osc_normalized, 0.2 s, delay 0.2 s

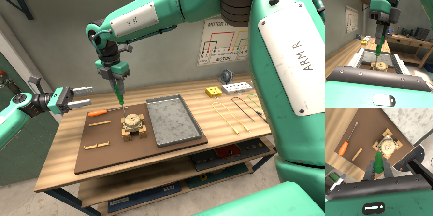R 613 36 265, 0 0 -100, -62 -79 0, 21. L 619 152 258, 0 -100 2, -100 0 0, 75. Base. Camera 136 -20 582, 71 -19 -68, -26 -97 0

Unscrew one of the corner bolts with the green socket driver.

[0.001, 0.004, 0.000, -0.001, -0.002, 0.667, 1.00, 0.002, -0.001, -0.001, 0.000, 0.000, 0.000, -0.37, 0.000, 0.000, 0.000]
